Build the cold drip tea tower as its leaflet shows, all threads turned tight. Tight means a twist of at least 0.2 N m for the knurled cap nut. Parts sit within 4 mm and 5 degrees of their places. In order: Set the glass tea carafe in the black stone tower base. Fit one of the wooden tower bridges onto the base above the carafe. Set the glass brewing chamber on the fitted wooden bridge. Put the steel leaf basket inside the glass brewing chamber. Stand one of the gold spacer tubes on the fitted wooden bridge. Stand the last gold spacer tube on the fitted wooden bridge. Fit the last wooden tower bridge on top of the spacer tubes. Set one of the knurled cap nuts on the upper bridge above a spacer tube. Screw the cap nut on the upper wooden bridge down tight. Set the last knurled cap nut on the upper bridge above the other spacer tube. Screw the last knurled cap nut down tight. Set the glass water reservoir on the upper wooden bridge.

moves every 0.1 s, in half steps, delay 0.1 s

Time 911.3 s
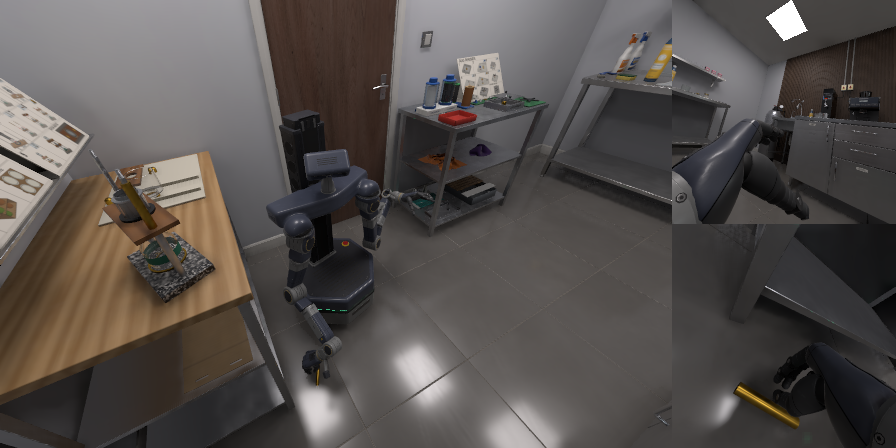C539 R450839391500600501400500500021t515529625i524564626m506565625r490540566l478539560e433762450 L604711547539526411427567488096t515512623i521394624m504394625r487393622l472396602e536765539

R519492500
R521496499i500502500
R521502499
R516506500
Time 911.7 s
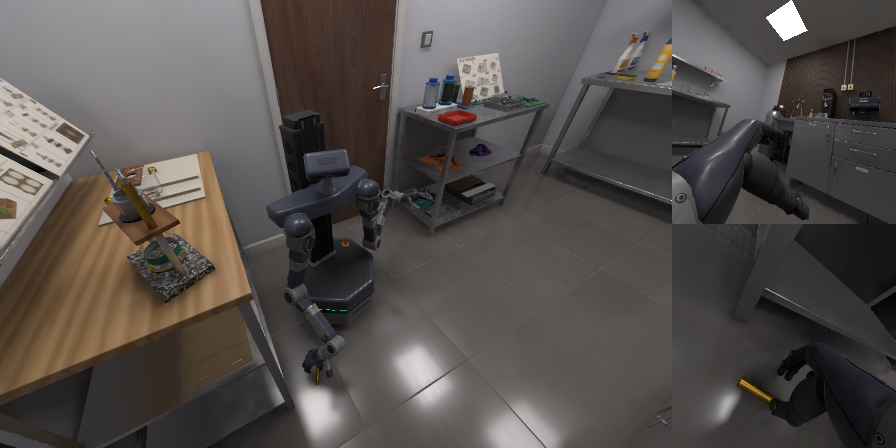C539 R454837391500600501400500500035t515522624i524571625m506572625r490540566l478539560e434762447 L604711547539526411427567488096t515512623i521394624m504394625r487393622l472396602e536765539

R512506500500502500500
R504504500
hold
hold
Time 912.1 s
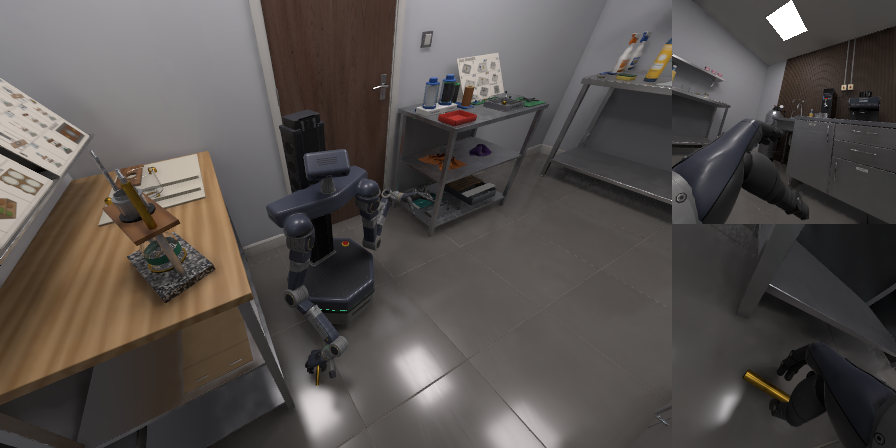C539 R456839391500600501400500500035t515522624i524572625m506572625r490540566l478539560e435761445 L604711547539526411427567488096t515512623i521394624m504394625r487393622l472396602e536765539

hold
R503508501
R503518501
R500520500
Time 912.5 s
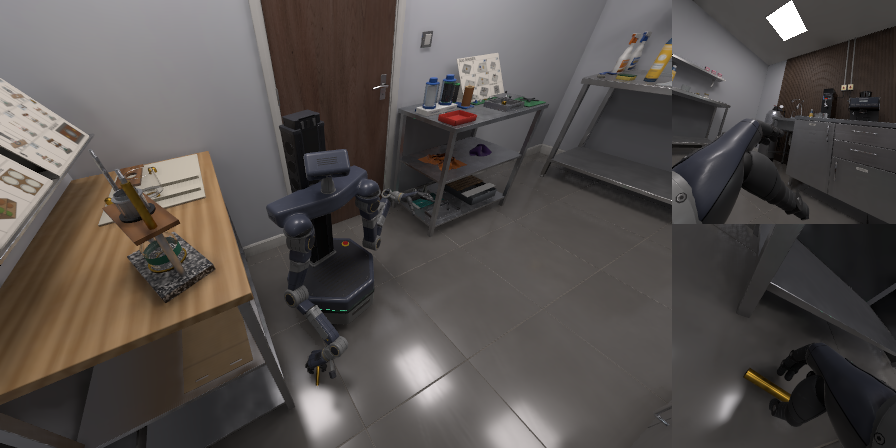C539 R457841391500600501400500501035t515522624i524572625m506572625r490540566l478539560e436761444 L604711547539526411427567488096t515512623i521394624m504394625r487393622l472396602e536765539

R500520500
R500516500
R500512500
R500506500
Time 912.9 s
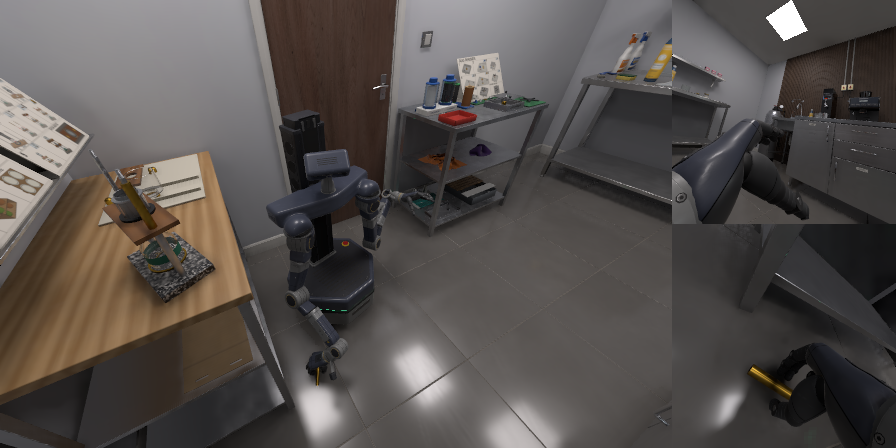C539 R457844391500600501400500500035t515522624i524572625m506572625r490540566l478539560e437761443 L604711547539526411427567488096t515512623i521394624m504394625r487393622l472396602e536765539

R500502500
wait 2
R500500500
R497502499
hold
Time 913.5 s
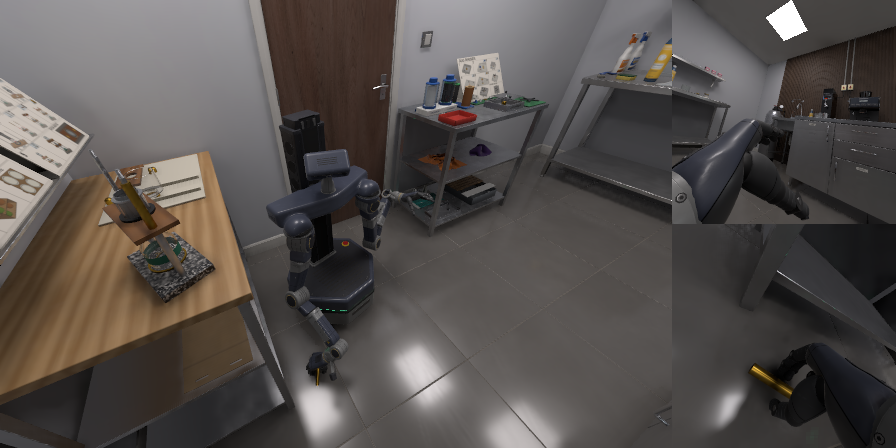C539 R456845391500600501400500500035t515521624i524572625m506572625r490540566l478539560e437761443 L604711547539526411427567488096t515512623i521394624m504394625r487393622l472396602e536765538

R500500500
Rt500501500
hold
Rt500505500i500496500m500496500
Rm500495500
Rt500505500i500495500m500495500
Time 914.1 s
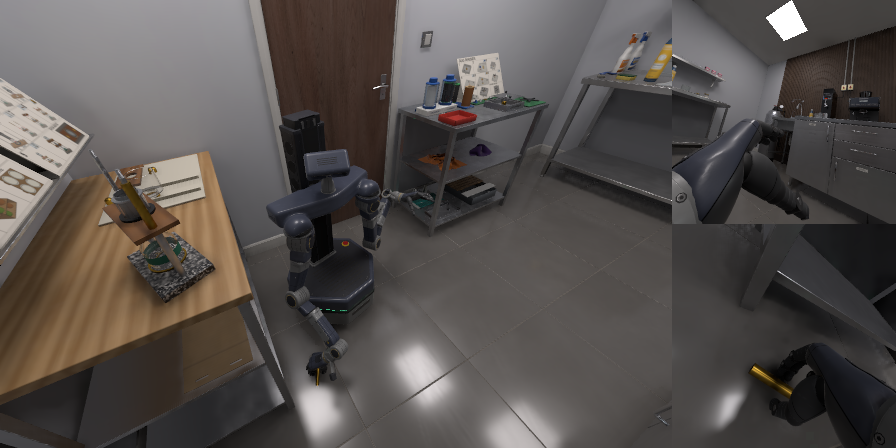C539 R457845391500600501400500500030t515524625i524569625m506569625r490540566l478539560e437761443 L604711547539526411427567488096t515512623i521394624m504394625r487393622l472396602e536765538

Rt500505500i500495500m500495500
Rt500505500i500495500m500495500
Rt500506499i500495500m500495500
R498502501t500507499i500495500m500495500
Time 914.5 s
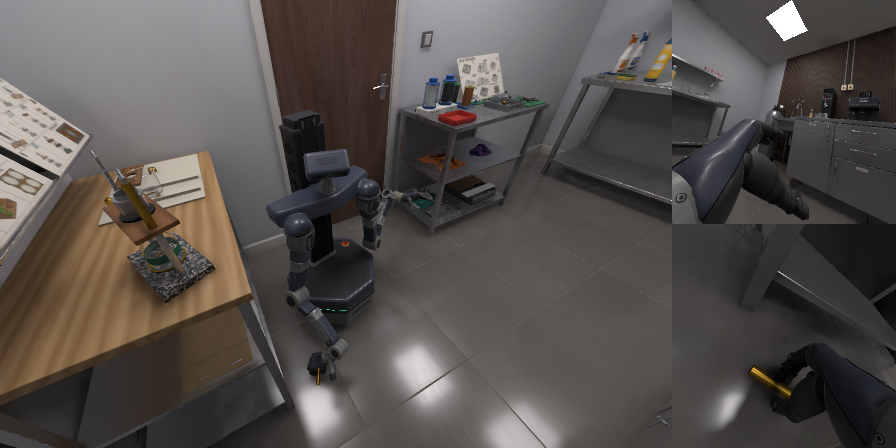C539 R457845391500600501400500500021t515527625i524563625m506562625r490540566l478539560e437761443 L604711547539526411427567488096t515512623i521394624m504394625r487393622l472396602e536765538

Rt500506500i500495500m500495500
Ri500495500m500495500
Rt500501500m499500500
Rt501511497i499497499m500497498r500500499l501500499
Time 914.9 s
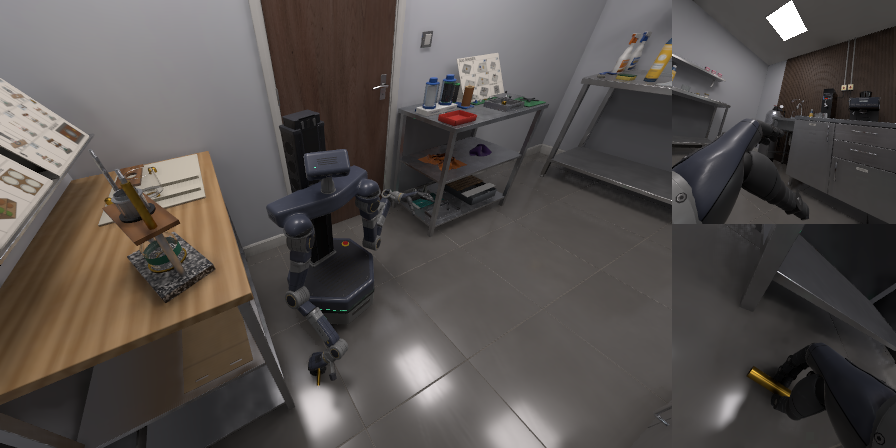C539 R456845391500600501400500500015t515528625i524558626m506559626r490540566l478539560e437761443 L604711547539526411427567488096t515512623i521394624m504394625r487393622l472396602e536765538

Rt502520493i498493497m500493496r500500497l501500497
Rt503526490i498490495m500490495
Rt502524491i498490496r500500497l501500497
Rt502524492i498489496m499489496r500500497l501500497
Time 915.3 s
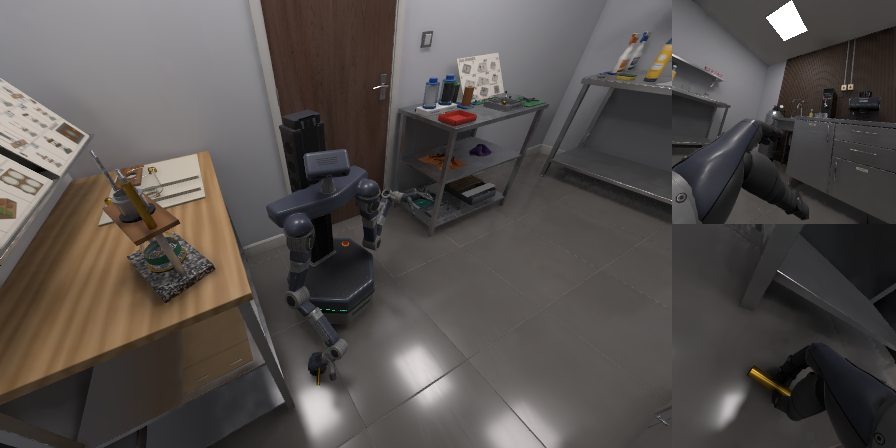C539 R457845391500600501400500500012t515531624i524558625m507558625r490540563l479539557e437761443 L604711547539526411427567488096t515512623i521394624m504394625r487393622l472396602e536765538

Rr500500497
Rr500500497l500500498
R500500500
R500494500m498489495r500501497l500500498
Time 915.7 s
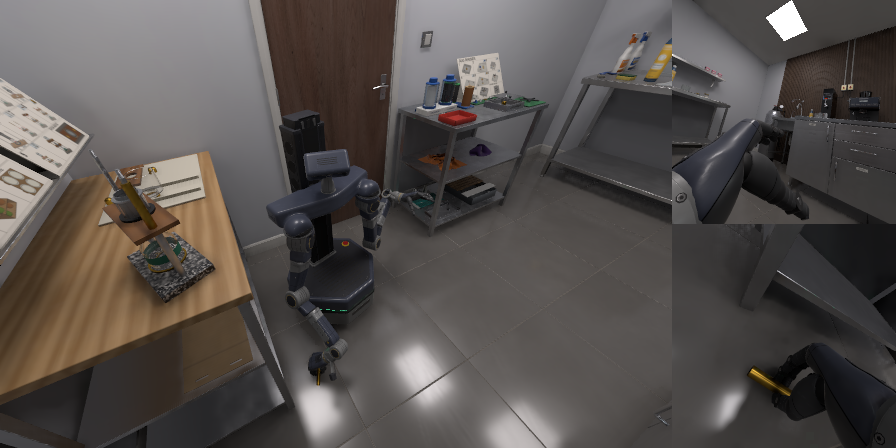C539 R456845391500600501400500500012t515531624i524558625m507558625r490540560l479539554e437761443 L604711547539526411427567488096t515512623i521394624m504394625r487393622l472396602e536765538

R500488500
R500480500
R498474501r499501499l500501499
R500472500
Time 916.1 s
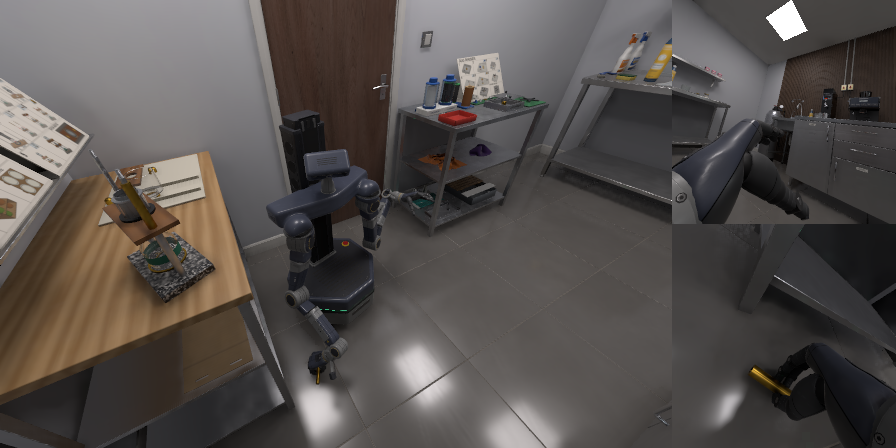C539 R456841391500600501400500501012t515531625i524558625m505558625r490541557l479540552e436761445 L604711547539526411427567488096t515512623i521394624m504394625r487393622l472396602e536765539

R500474500
R500482500r500501499l500501499e495498499
hold
hold
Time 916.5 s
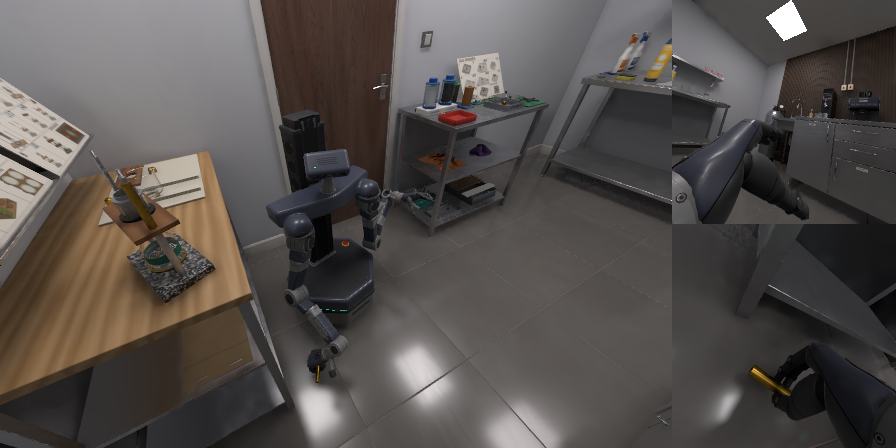C539 R456838391500600501400500500012t515531625i524558625m505558625r490542556l478541551e435761445 L604711547539526412427567488096t515512623i521394624m504394625r487393622l472396602e536765538

hold
R519498493500496493500
R541496487503488485500
R560492483503482477500
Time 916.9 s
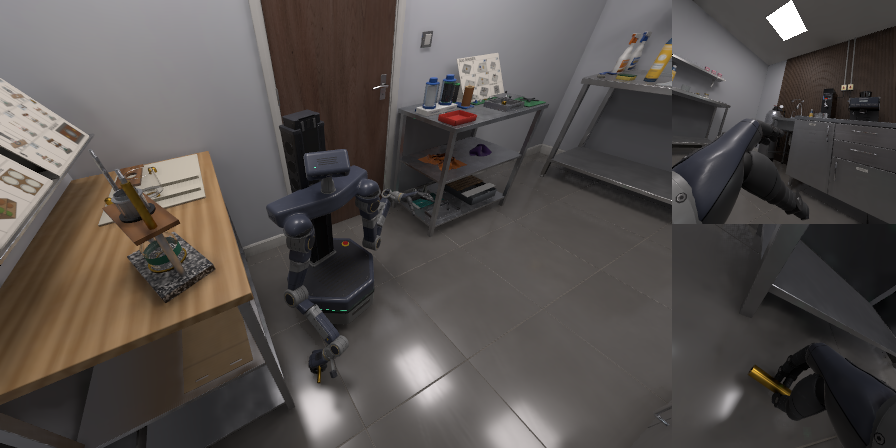C539 R461837390505600502400505496012t515531625i524558625m505558625r490542556l478541551e435761444 L604711547539526411427567488096t515512623i521394624m504394625r487393622l472396602e536765538

R572488481503478473500
R579482481502476471500
R583478483502476471500e503494477
R587476486502474471500
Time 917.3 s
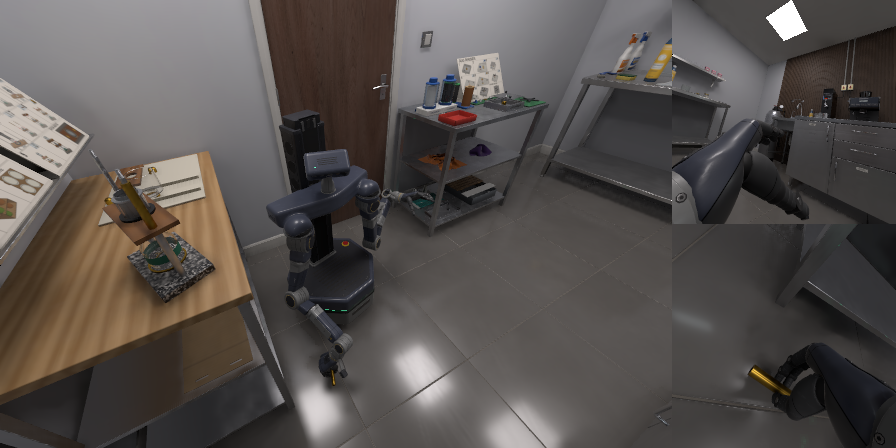C539 R479834386525597506406526479012t515531625i524558625m505558625r490542556l478541551e436760440 L604711547539526411427567488096t515512623i521394624m504394625r487393622l472396602e536765538

R586472489502474471500
R585468494500474472500
R586464496500474472500
R587460498499474470500t501523492r500501499l500501500e505492481
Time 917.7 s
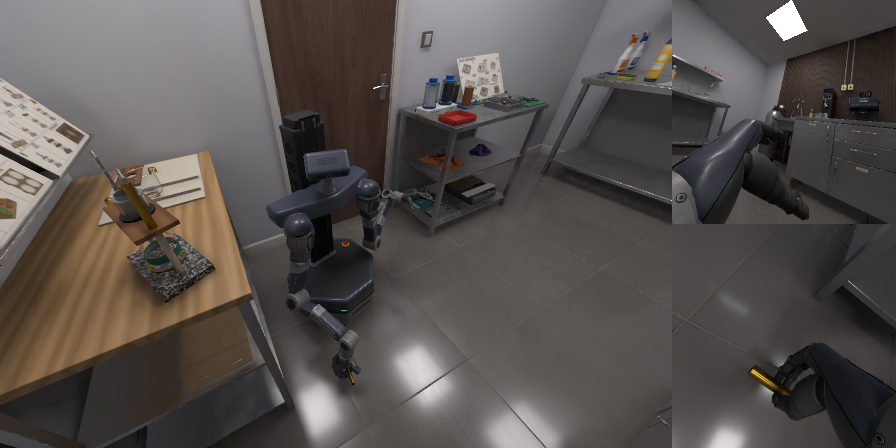C539 R499827384543589513419545462012t515531625i524558625m505558625r490542556l478541551e438759436 L604711547539526411427567488096t515512623i521394624m504394625r487393622l472396602e536765539

R585458503497472472500e505492481
R585454506497472472500
R584452509497474472500
R582448512495474473500
